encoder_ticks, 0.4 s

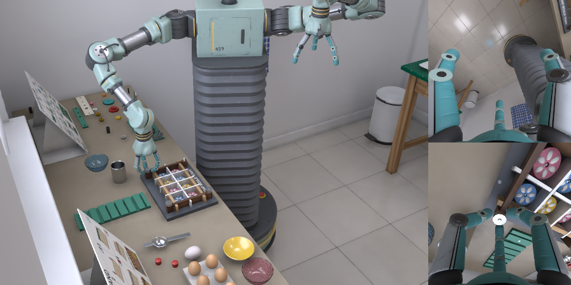R joints 86 55 -129 103 -121 58 -162, 417 -350 62, 0 -1 -100, 93 37 0, 30, tips 0 -23 147, 20 11 147, -20 11 147. L joints 125 58 -89 118 -111 138 -58, 358 289 506, 0 0 -100, 34 -94 0, 142, tips 0 82 147, 71 -41 147, -71 -41 147. Torso joints 476. Base. Camera 1908 -127 1200, -83 3 -56, 4 100 -1
3024,2669,583,3220,674,2712,204,30,0,-23,147,20,11,147,-20,11,147,3465,2713,1038,3388,784,3616,1388,142,0,82,147,71,-41,147,-71,-41,147,476,0,0,2048

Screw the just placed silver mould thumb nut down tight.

3010,2674,604,3215,674,2725,297,7,0,-18,147,13,8,147,-13,8,147,3465,2713,1038,3388,784,3616,1388,142,0,82,147,71,-41,147,-71,-41,147,476,0,0,2048
